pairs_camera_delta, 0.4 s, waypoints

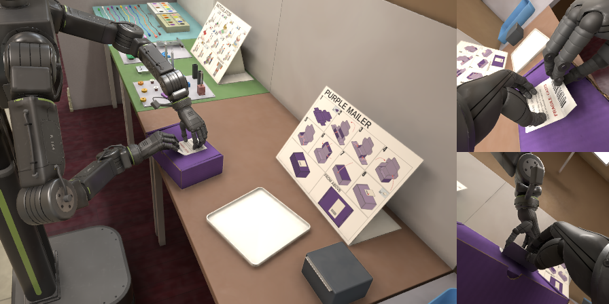R -175 -23 1200, 71 17 69, 52 -79 -34, 0, tips 14 36 103, 17 46 104, 4 48 105, -11 46 103, -23 44 92. L -124 -30 1241, -3 78 62, -69 -47 55, 37, tips 13 -14 105, 18 -64 105, 3 -64 105, -10 -64 102, -23 -66 92. Base. Camera 807, 6 -80 -59

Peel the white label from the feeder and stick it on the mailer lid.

R: position x=+2 y=-4 z=-2 rotation rx=+0.1 ry=+0.0 rz=+0.1 grip=+5 thumb thumb_x=+0 thumb_y=-5 thumb_z=+0 index index_x=+0 index_y=+5 index_z=+0 middle middle_x=+0 middle_y=+5 middle_z=+0 ring ring_x=+0 ring_y=+5 ring_z=+0 little little_x=+0 little_y=+6 little_z=+0 | L: position x=-1 y=+4 z=+4 rotation rx=+0.4 ry=-0.2 rz=+0.3 grip=-2 thumb thumb_x=+0 thumb_y=-3 thumb_z=+0 index index_x=+1 index_y=-1 index_z=+1 ring ring_x=+0 ring_y=+0 ring_z=+0 little little_x=+0 little_y=+0 little_z=+0
